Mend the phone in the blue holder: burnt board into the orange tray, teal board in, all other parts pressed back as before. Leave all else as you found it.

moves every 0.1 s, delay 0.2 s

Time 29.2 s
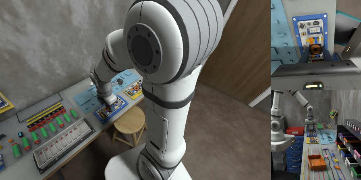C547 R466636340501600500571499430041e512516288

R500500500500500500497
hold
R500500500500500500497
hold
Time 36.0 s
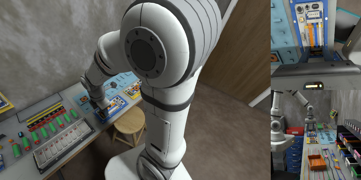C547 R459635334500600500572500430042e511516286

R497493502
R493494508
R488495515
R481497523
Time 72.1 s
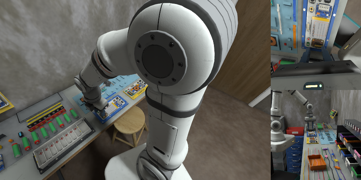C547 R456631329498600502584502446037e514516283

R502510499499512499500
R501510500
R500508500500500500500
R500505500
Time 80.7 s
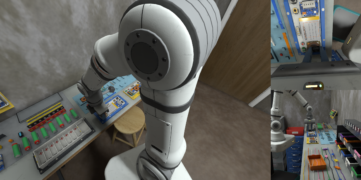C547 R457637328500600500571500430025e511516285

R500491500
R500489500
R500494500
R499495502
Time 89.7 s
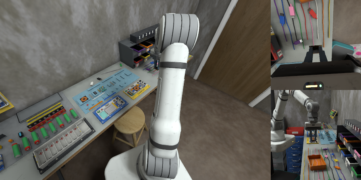C547 R541623421503600502571500430019e530533333

R539501541
R538501540
R537501539501500499500
R531503534
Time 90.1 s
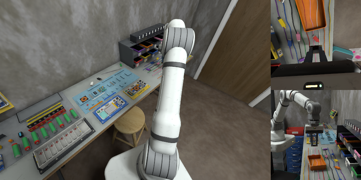C547 R557623438503600503571499430019e537547348

R524505527
R516507518
R510508510
R504508504
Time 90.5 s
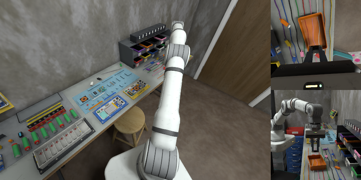C547 R571624453504600503572499430019e545568361

R501508501
hold
R500502500
hold
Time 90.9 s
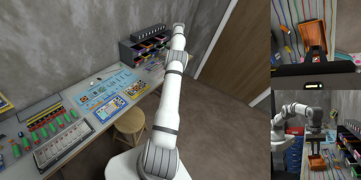C547 R573628455504600503571499430019e547574364

hold
R501503502
R503508503
R503513503
R501514501
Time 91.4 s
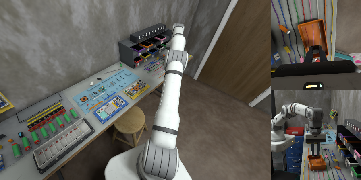C547 R574629456504600504571499430019e547575364

R500516500
R500517499
R500512500
R500506500
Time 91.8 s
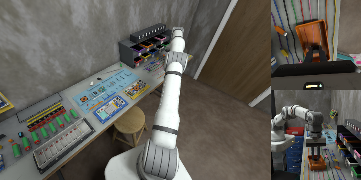C547 R574635456504600503571499430019e547577365

R500503500
hold
hold
R500503500500500500510
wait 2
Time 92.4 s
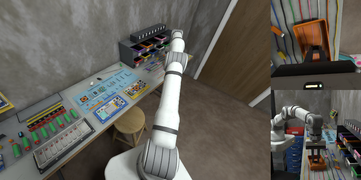C547 R574638456504600504571500430019e547577365

hold
hold
hold
R500495500
R500486500
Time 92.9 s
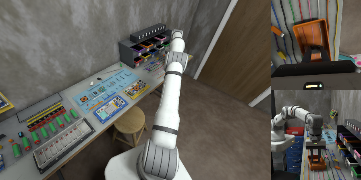C547 R574638456504600504571500430029e547576365

R500474500
R498468499
R491473495
R482481490
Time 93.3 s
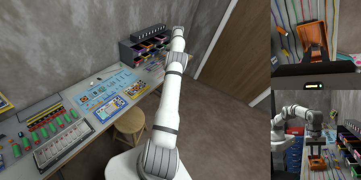C547 R574631456504600504571500430029e547576365

R471487483
R463492478
R457496474
R455498473499500501500
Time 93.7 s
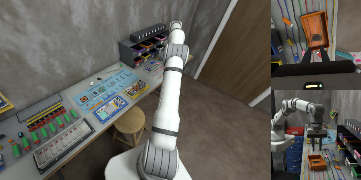C547 R565624451504600504571500430029e543565360

R454499473
R454500473
R454500473
R454500473499500501500
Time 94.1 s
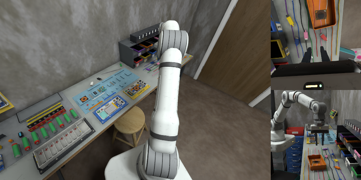C547 R546623440504600503572500430029e533548349

R454499473
R454499473
R454499473
R455500473499500501500
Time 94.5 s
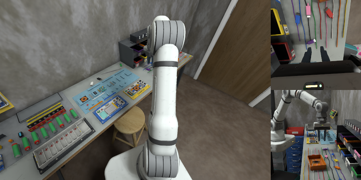C547 R527623428503600503571500430029e525538339

R455500473
R454500473499500501500
R454499473
R454500474
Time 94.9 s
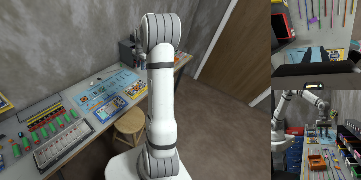C547 R507623417503600502571500430029e517532331

R454500473499500501500
R454499473
R455499473
R455500473
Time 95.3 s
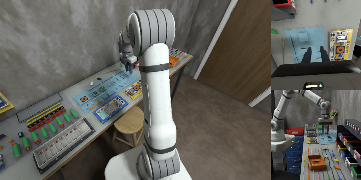C547 R488623405502600501571499430029e510528324

R454500474499500501500
R454500473
R455501474
R457502474
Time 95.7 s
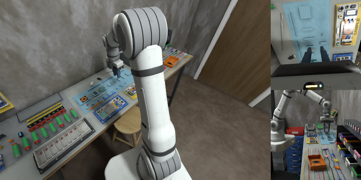C547 R468623394502600501571499430029e504526318

R463508478499500501500
R471514483
R481521489
R489524493
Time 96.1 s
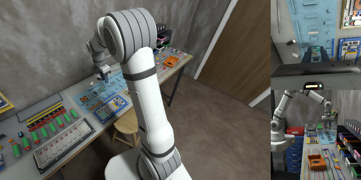C547 R451625384501600500571499430029e498526315

R495518497
R499510499
R500504500
hold
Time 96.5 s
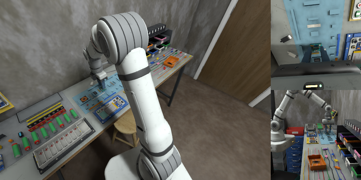C547 R447634381501600500571499430029e494529316

hold
hold
R501503500
R501506500
R501507500500501500500
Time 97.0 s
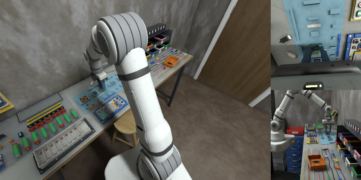C547 R447634381501600500571499430029e493529317

R501505500
hold
R500501500
hold
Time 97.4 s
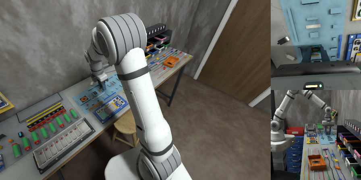C547 R447637382501600500571499429029e493529318

hold
R500501500500500500494
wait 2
R500501500500500500494
hold
R500501500500500500494
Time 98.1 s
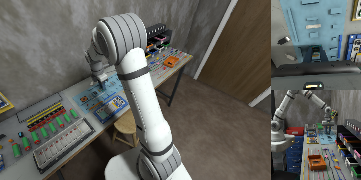C547 R447637382500600500571500429023e493529318

hold
R500501500500500500494
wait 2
R500495500
R500489498
R502486491
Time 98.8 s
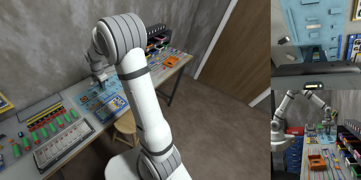C547 R447637382500600500571500429019e493529318

R504488482500499500500
R506491471
R508493462
R509496457
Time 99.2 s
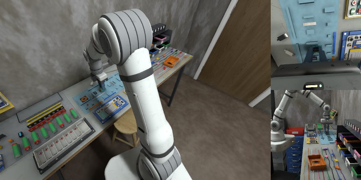C547 R449632376500600500571500430019e495527313

R510499455
R510500454
R510499454
R510499455
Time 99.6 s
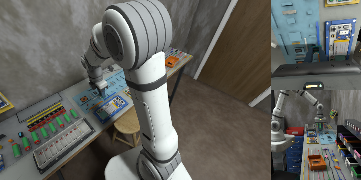C547 R453631358500600500571500430019e501521301

R510500456
R509502463
R507504471
R504506481
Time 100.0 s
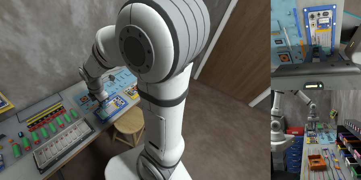C547 R457631339500600500571500430019e509517289

R502507488
R501506495
R500505499
R500502500
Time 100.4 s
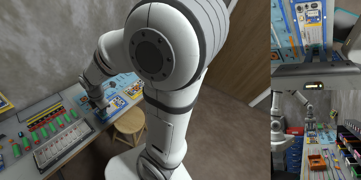C547 R458633332501600500571500430019e512516285

hold
hold
R500503500
R500507500500501500500
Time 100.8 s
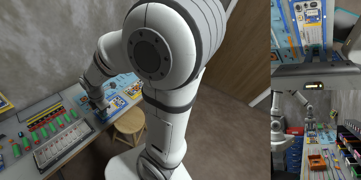C547 R458634332500600500571500430019e512516285

R500507500
R500504500
R500502500
hold
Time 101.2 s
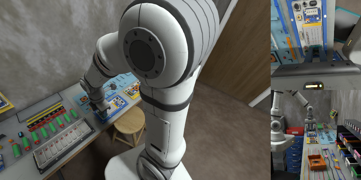C547 R458636332500600500571500429019e511516286

R500501500
hold
hold
R500501500500500500510
R500501500500500500506
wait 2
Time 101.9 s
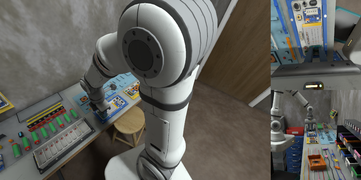C547 R458637332500600500571500429019e510517287

hold
hold
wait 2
R500495500500500500508
R499489502
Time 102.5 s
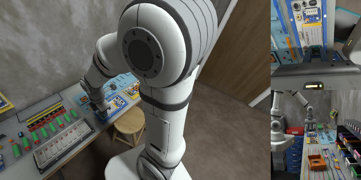C547 R458637332500600500571500429025e510517287

R496487508
R490488517
R483492528
R479494537
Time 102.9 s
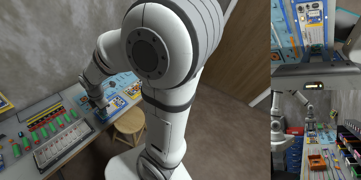C547 R457633334500600500571500429033e511516286

R476497542
R475499543
R474501543500499500500
R475502542
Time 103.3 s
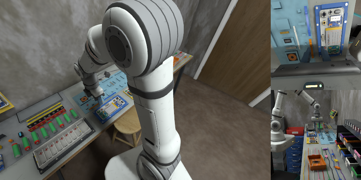C547 R448630350501600500571499429033e503519295

R479504535
R484506527
R490508518
R494510511
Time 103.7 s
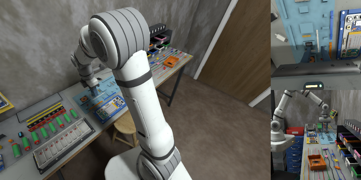C547 R438632366501600499571499430033e493525307

R497510505
R499509501
R500507500
R500505500
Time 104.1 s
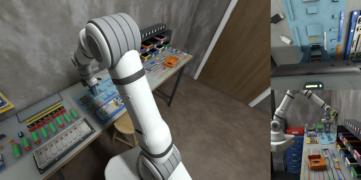C547 R436636370501600499571499430033e489528312

hold
hold
R501500500500500500492
hold
hold
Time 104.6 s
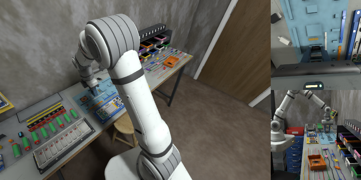C547 R436637370501600500571499430033e488529313

R500500500500500500492
R500500500500500500492
hold
R500500499500500500492
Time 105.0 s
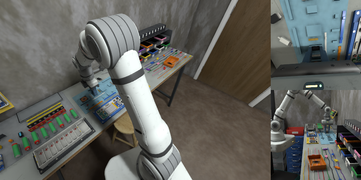C547 R436637370500600500571499430025e489529313

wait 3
R500494500
R501489499
R504486491
R509487482
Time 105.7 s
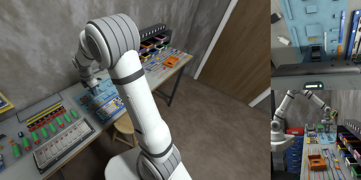C547 R436637370501600500571499430025e489529312

R515489469
R520492460
R522496454
R523498453
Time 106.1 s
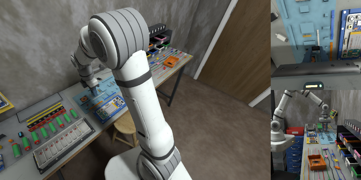C547 R440631363500600500571500430025e494524306

R524500453
R523501454
R519502460
R515504469
